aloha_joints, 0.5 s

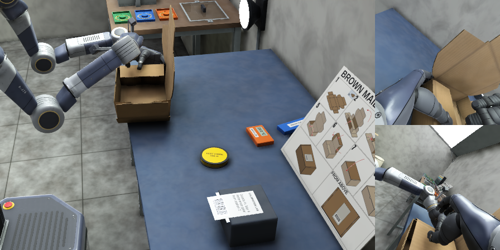R joints -15 36 -5 80 63 -79 -56, 486 124 953, 4 53 -85, 8 84 53, 56, tips 15 12 124, 21 82 125, 4 83 125, -12 83 121, -27 85 109. L joints 34 24 -26 73 81 -63 18, 578 123 894, 3 -99 -15, -98 -6 21, 96, tips 18 11 122, 21 -106 124, 4 -107 125, -12 -107 122, -28 -103 103. Torso joints 552. Base. Camera 506 -1357 1638, 11 83 -55, 99 -12 0
[0.596, 0.414, -0.448, 1.282, 1.417, -1.095, 0.309, 1.00, 0.018, 0.011, 0.122, 0.021, -0.106, 0.124, 0.004, -0.107, 0.125, -0.012, -0.107, 0.122, -0.028, -0.103, 0.103, -0.254, 0.628, -0.080, 1.404, 1.100, -1.376, -0.976, 0.58, 0.015, 0.012, 0.124, 0.021, 0.082, 0.125, 0.004, 0.083, 0.125, -0.012, 0.083, 0.121, -0.027, 0.085, 0.109, 0.552, 0.000, 0.000, 0.000]

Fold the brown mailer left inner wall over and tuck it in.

[0.573, 0.469, -0.460, 1.239, 1.403, -1.112, 0.369, 1.00, 0.013, 0.007, 0.122, 0.021, -0.105, 0.124, 0.004, -0.106, 0.125, -0.013, -0.107, 0.121, -0.028, -0.105, 0.101, -0.261, 0.582, -0.073, 1.354, 1.129, -1.328, -1.070, 0.58, 0.015, 0.012, 0.125, 0.021, 0.083, 0.125, 0.004, 0.083, 0.125, -0.012, 0.083, 0.121, -0.027, 0.085, 0.109, 0.552, 0.000, 0.000, 0.000]
